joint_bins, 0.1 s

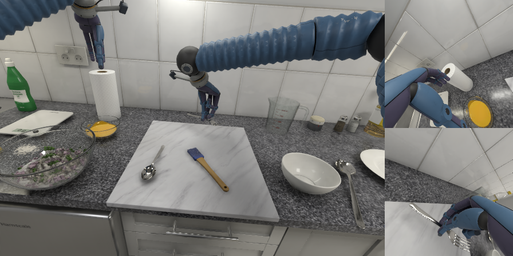R joints -37 136 47 104 90 -96 119, 723 -372 95, -9 2 -100, 29 -96 -4, 3, tips 14 30 144, 24 48 142, 6 49 142, -9 34 60. L joints 110 16 -67 76 62 -97 54, 862 -28 284, 0 0 -100, -100 0 0, 116, tips 15 27 139, 23 -111 142, 6 -111 142, -10 -112 137. Torso joints 242. Camera 146 -41 399, 79 -38 -48, -41 -91 6

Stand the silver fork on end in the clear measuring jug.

133 127 126 124 128 124 107 0 128 128 128 128 128 128 128 128 128 128 129 127 128 128 128 128 128 128 128 255 128 128 128 128 128 128 128 128 128 128 128 128 128
